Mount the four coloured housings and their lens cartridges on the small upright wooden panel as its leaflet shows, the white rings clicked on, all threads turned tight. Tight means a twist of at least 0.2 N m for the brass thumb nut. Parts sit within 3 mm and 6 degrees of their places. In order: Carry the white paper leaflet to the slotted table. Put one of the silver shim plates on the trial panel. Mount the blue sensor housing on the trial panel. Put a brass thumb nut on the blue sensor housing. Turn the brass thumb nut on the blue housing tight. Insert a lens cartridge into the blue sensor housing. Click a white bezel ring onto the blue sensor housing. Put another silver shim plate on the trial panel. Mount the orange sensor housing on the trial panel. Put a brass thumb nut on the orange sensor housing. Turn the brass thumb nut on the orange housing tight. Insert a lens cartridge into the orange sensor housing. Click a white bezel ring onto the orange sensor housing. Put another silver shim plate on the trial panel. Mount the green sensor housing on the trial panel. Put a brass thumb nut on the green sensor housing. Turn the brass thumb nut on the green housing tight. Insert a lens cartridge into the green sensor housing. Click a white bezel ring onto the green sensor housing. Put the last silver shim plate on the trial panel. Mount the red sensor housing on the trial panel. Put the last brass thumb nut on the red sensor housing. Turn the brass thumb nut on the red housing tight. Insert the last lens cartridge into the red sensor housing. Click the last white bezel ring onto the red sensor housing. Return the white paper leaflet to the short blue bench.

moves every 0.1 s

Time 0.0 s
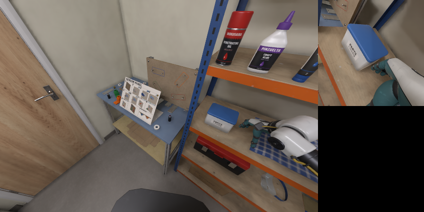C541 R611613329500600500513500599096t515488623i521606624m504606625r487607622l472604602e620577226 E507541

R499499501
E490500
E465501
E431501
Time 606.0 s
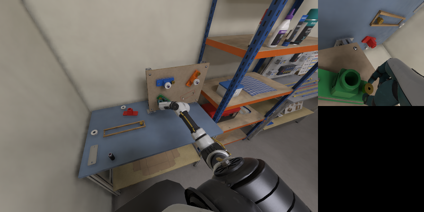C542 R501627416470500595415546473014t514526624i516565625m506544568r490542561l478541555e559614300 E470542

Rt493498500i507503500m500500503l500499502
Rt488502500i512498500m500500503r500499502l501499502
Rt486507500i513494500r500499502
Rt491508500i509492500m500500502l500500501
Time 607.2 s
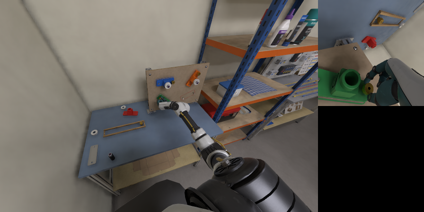C542 R501627417470500595415546474004t503532625i526559625m506543573r491541565l479540559e559614300 E470542

Rt511503499i493497498m500500501
Rt511505498i493496498
Rt510506498i495495498
Ri497494498
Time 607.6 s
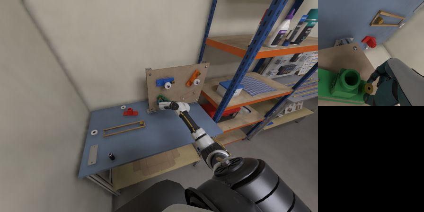C542 R501627417470500595415546474010t513528625i517562625m506543574r491541566l479540559e559614300 E470542

Rt504499500i498502500
Rt502496500i498505500
Ri499505500
Rt496498500i504503500
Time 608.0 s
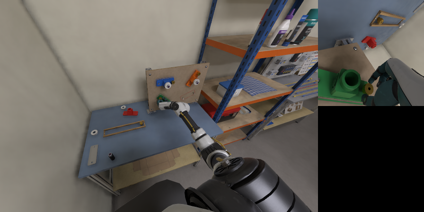C542 R501627416470500595415546473016t516524625i515567625m506544574r491541566l479540559e559614300 E470542

Rt489501500i510499500
R499498499t484506500i514495500
Rt486508500i512493500
Rt494508500i506492500
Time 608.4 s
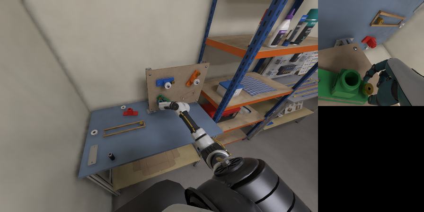C542 R501627417470500595415546474008t498529625i531562625m506544574r491541566l479540559e559614300 E470542

Rt502508499i499492499
Rt507509499i495492498
Rt507505500
Rt507504500i496496499
Rt507503500i496497499
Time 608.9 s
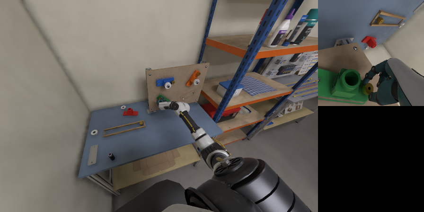C542 R501627417470500595415546474001t501534625i529557625m506544574r491541566l479540559e559614300 E470542

Rt508503499i495497498
Rt509503499i494498498
Rt511503499i494497498
Rt511504499i493497499
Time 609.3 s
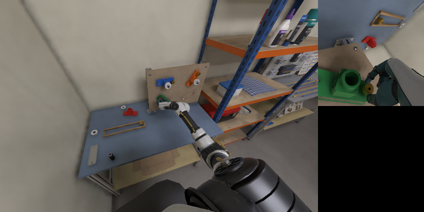C542 R501627417470500595415546473008t505530625i522561625m506544574r491541566l479540559e559614300 E470542

Rt511506499i494495499
Rt509507498
Rt505500500i497501500
Rt503498500i499503500
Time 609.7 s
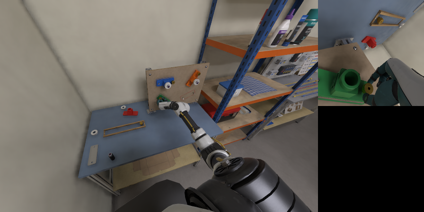C542 R501627417470500595415546473011t514527625i516563626m506544574r491541566l479540559e559614301 E470542

Rt502496500i499505500
Rt499497499i502504499
Rt492499499i508502499
Rt486504500i513497500
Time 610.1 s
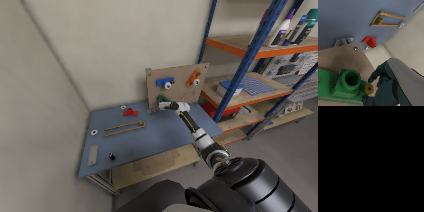C542 R501627417470500595415546473016t515524625i517567625m506544574r491541566l479540559e559614300 E470542

Rt485508500i514493500
Rt491509500i508492500
Rt499508500i501492499
Rt505508500i496492499
